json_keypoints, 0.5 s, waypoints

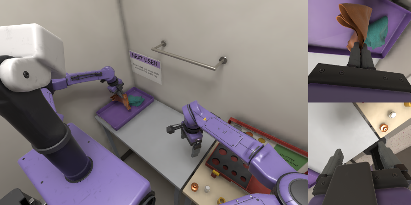R 420 -132 1003, 0 0 -100, -57 -82 0, 90. L 546 444 945, 24 -3 -97, 97 4 23, 7. Base. Camera 34 -278 1638, 56 48 -68, 60 -80 -7
{"right": {"points": [420.0, -132.7, 1122.6, 451.6, -87.4, 1002.8, 388.6, -177.3, 1002.5]}, "left": {"points": [517.3, 447.6, 1061.7, 558.6, 444.8, 948.2, 532.4, 443.7, 941.9]}, "base": [0.0, 0.0, 0.000]}

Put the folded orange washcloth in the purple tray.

{"right": {"points": [419.7, -133.0, 1122.6, 451.3, -87.7, 1002.8, 388.3, -177.6, 1002.5]}, "left": {"points": [438.4, 460.9, 995.0, 497.9, 456.5, 890.1, 474.9, 456.7, 880.1]}, "base": [0.1, 0.0, 0.000]}
